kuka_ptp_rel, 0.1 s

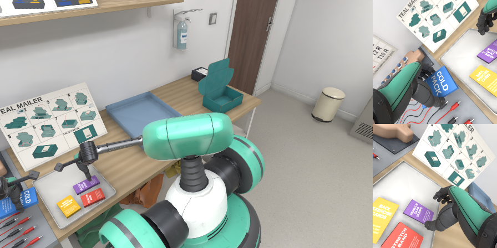R joints 90 2 -79 79 39 -91 78, 580 109 857, 0 -1 -100, 99 -11 0, 66, tips 15 6 125, 21 87 125, 4 87 125, -12 88 122, -27 90 109. L joints 54 63 -26 101 66 -75 10, 582 344 896, -1 0 -100, -97 22 1, 71, tips 15 -5 125, 21 -91 125, 4 -91 125, -13 -91 122, -27 -89 109. Torso joints 167. Base. Camera -156 317 1643, 52 -60 -61, -72 -69 5

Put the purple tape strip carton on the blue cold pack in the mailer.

R: PTP_REL {A1 -0.16, A2 -0.22, A3 -0.10, A4 -0.33, A5 -0.16, A6 0.22, A7 0.05}
L: PTP_REL {A1 0.07, A2 -0.05, A3 -0.05, A4 0.04, A5 -0.08, A6 -0.07, A7 0.07}
L: GRIP(55.7)
